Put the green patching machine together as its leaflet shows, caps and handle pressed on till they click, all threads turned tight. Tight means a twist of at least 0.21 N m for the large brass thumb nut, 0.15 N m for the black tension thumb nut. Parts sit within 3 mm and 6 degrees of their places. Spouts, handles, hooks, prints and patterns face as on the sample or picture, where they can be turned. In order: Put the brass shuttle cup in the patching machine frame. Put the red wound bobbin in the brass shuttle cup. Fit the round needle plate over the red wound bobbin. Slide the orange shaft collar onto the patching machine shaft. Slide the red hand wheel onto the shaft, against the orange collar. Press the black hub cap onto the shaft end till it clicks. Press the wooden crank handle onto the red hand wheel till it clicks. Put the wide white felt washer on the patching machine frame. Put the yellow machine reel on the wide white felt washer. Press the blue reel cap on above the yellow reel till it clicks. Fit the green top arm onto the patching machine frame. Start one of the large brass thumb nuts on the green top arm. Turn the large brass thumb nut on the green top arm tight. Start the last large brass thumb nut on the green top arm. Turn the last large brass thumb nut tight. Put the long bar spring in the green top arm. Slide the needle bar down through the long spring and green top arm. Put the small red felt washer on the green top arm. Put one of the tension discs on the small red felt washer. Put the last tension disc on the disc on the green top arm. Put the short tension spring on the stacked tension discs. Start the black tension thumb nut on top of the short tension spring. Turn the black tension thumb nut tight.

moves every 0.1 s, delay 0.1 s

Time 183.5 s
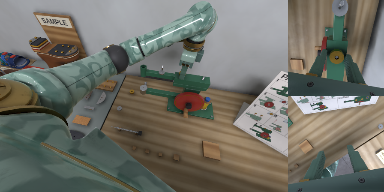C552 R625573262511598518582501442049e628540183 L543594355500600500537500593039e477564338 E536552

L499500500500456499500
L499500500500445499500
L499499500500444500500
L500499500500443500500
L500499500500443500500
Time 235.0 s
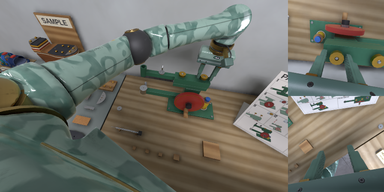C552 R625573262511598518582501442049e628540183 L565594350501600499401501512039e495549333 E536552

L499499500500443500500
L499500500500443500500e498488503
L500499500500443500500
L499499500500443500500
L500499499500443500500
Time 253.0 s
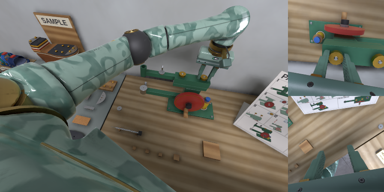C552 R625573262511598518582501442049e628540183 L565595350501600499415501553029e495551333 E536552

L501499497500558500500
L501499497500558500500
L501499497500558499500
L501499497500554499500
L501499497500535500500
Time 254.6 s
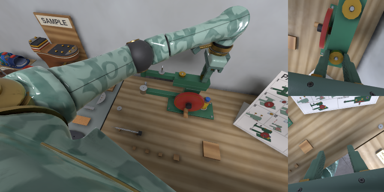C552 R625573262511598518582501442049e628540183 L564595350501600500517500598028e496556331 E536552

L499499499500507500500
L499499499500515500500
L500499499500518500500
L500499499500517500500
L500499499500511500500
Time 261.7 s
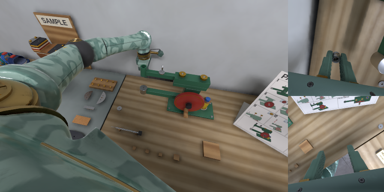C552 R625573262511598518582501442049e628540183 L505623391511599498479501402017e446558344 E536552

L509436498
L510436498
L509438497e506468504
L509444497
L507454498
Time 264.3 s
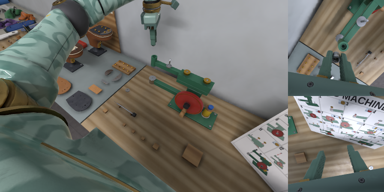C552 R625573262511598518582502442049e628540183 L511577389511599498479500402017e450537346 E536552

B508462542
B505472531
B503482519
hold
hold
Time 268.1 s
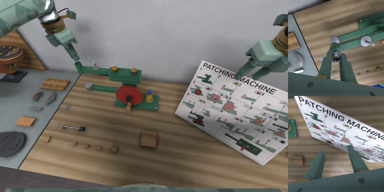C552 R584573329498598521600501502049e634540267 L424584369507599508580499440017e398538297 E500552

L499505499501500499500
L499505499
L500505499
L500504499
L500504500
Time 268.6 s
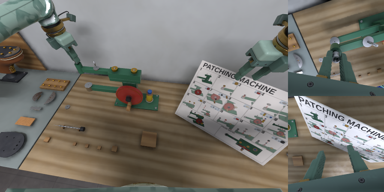C552 R584573329498598521600501502049e634540267 L424587369508599509580499440017e397540296 E500552

L500505500
L500505500
L500504499
L500502499
L500501499500500500510
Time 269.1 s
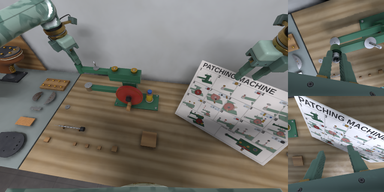C552 R584573329498598521600501502049e634540267 L424589369508599509580499440017e397541296 E500552

hold
hold
hold
hold
hold
L500494500
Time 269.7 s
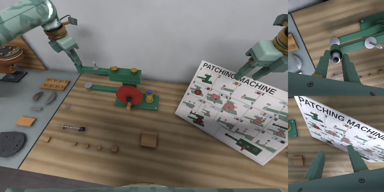C552 R584573329498598521600501502049e634540267 L424590369508599509580499440027e397541296 E500552

L500487500
L501479499
L501474498500501501500
L501477491500503501500
L502485483500507502500
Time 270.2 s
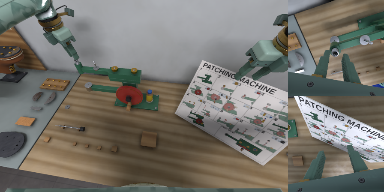C552 R584573329498598521600501502049e634540267 L424580368507599509579500438027e396536296 E500552

L502499476501517505500
L504509474501527508500
L503515475501535510500
L503516478500539511515
L502516480498539512500
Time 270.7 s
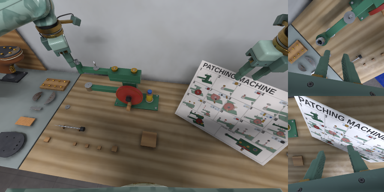C552 R584573329498598521600502502049e634540267 L426584356497599510538511408027e389540290 E500552

L502516481497539512500
L502517481496540512500
L501517482495539512500
L501517481494539512500
L501517482493539512500
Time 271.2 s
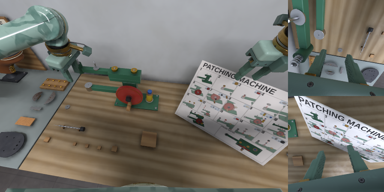C552 R584573329498598521600501502049e634540267 L427593346482598511465504406042e388545288 E500552

L501517483491539513500
L502518483490538513500
L502518483489538512500
L501518482488538512500
L500518482487537513500
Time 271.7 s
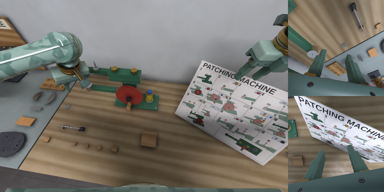C552 R584573329498598521600501502049e634540267 L428603337467594511415476453042e388551288 E500552

L500518483486536513500
L500518484484536513500
L500518484483535513500
L500518484483535513500
L500518484482535513500
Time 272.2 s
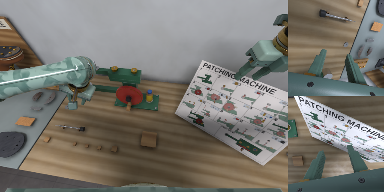C552 R584573329498598521600501502049e634540267 L428613329452587512416451523042e391558288 E500552

L499519485480534513500e507507504
L499519485479533513500e508502506
L498518486478532513500e509501507
L498519485477532513500e511501508
L498520486476531513500e512502508
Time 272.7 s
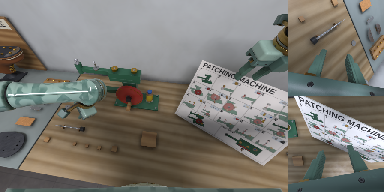C552 R584573329498598521600501502049e634540267 L427623321440579512461458582042e395560291 E500552

L498519487476529513500e513504508
L496521487476528512500e513506507
L495523487477525511500e511508505
L494522489483518508500e507512500
L494519492489511505500e503515495
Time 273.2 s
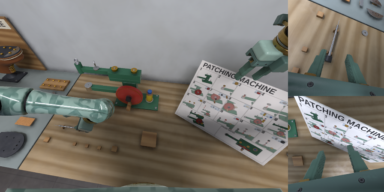C552 R584573329498598521600501502049e634540267 L425635314430570512511493599042e401564294 E500552

L494515496494505503500
L495510498497502501500
L497505499
hold
hold
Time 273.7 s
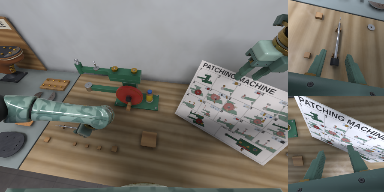C552 R584573329498598521600501502049e634540267 L423640313429569511516500599042e401568292 E500552

hold
L500504501
L500509502501499500500
L500513502501497500500
L500514501
L500513500
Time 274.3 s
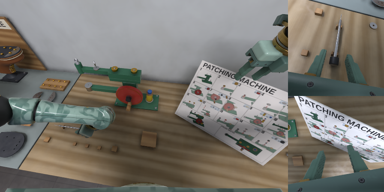C552 R584573329498598521600501502049e634540267 L423645314428569510513499599042e402571291 E500552

L500511500
L500509500
L500506499
L500503500
L500501500500499500500
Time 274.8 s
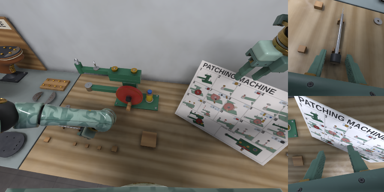C552 R584573329498598521600501502049e634540267 L423649314428569510513499599042e404574290 E500552

hold
L500499499500500500460
L500499500500500500460
L499499500500500500469
hold
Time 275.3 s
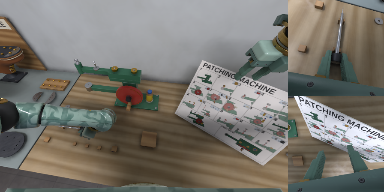C552 R584573329498598521600501502049e634540267 L423649314428569509512499599020e404574291 E500552

hold
hold
L502490500
L504479501501500500500
L506468503503499498500
L506460506505498496500
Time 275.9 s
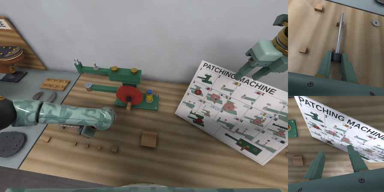C552 R584573329498598521600501502049e634540267 L424643314429569510512498599020e402569292 E500552

L505455510510496493500
L503454513515493489500
L502455514518492486500
L501455515518491484500
L500455517518491483500
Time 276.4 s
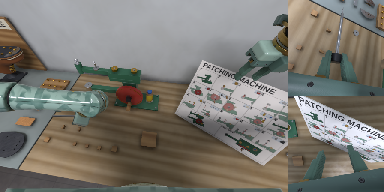C552 R584573329498598521600502502049e634540267 L427620321441578522500473596020e391553290 E500552

L499454518518490482500
L499455518517490481500
L499455518515490480500
L498455519514490480500
L498455520513489480500
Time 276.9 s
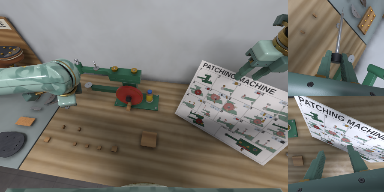C552 R584573329498598521600502502049e634540267 L426596330464585539469450581020e379544278 E500552

L498455520512489479500
L498455521512489478500
L498456521510490477500
L498456522509490477500
L498455523508490476500
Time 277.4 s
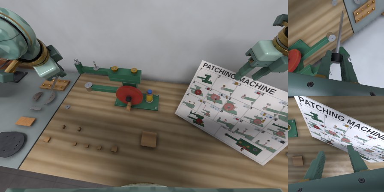C552 R584573329498598521600501502049e634540267 L425572341490585552435455561020e373538270 E500552

L498456524507490476500
L497457526506490475500
L498459527504491476500
L499463530503492478500
L499469532502493481500
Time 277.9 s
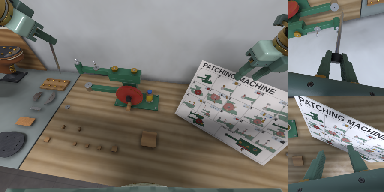C552 R584573329498598521600501502049e634540267 L423549355516578561411484544020e374535270 E500552

L501483531502495486500
L503497529501497492500
L504508521501498496500
L504511513
L502509506
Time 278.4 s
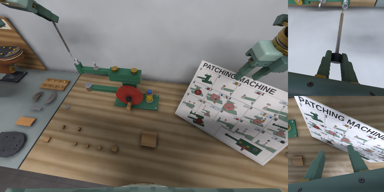C552 R584573329498598521600501502049e634540267 L424545369527572564407501537020e378537277 E500552

hold
hold
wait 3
L500501500
L500503500500500501500
L500505500
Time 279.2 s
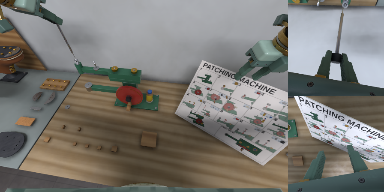C552 R584573329498598521600501502049e634540267 L424547370526572564407501537020e378538278 E500552

L500505500
L500505500
L500505499
L500505499
L500505499
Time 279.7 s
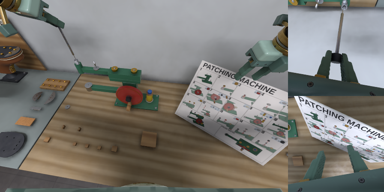C552 R584573329498598521600501502049e634540267 L424550370526572564407500537020e378539277 E500552

L500505499
L500505499
L500505499
L500505499
L500505500
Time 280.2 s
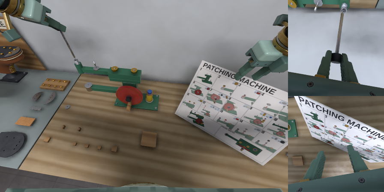C552 R584573329498598521600501502049e634540267 L424553370526572564407500537020e377540276 E500552

L500505500
L500505499
L500505499
L500504499
L500504499
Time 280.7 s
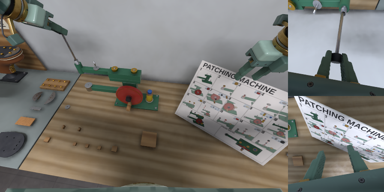C552 R584573329498598521600501502049e634540267 L424556370526572564407500537020e377541276 E500552

L500507500
L500500500500500500500
hold
hold
hold
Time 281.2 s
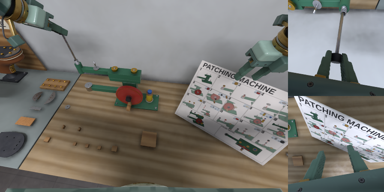C552 R584573329498598521600501502049e634540267 L424556370526572564407500537020e377541276 E500552

hold
hold
L500501501
L500502501
hold
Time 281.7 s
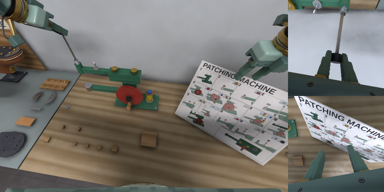C552 R584573329498598521600501502049e634540267 L424556370526572565407500537020e377541276 E500552

L500502499
hold
L499502498
L499502499499500501500
L499502501
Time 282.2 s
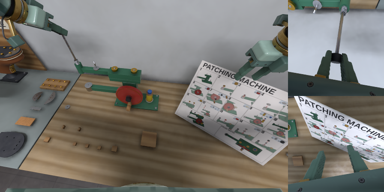C552 R584573329498598521600501502049e634540267 L424556370526572565407500537020e377541275 E500552

hold
hold
hold
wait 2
L500503500
L500505500
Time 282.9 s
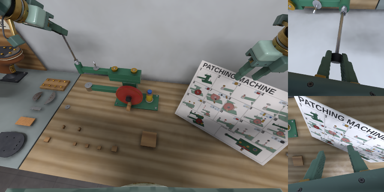C552 R584573329498598521600501502049e634540267 L424556370526572565407500537020e377541276 E500552

L499508500
L499510500
L499500501500500500500
L499500501499500500500
hold
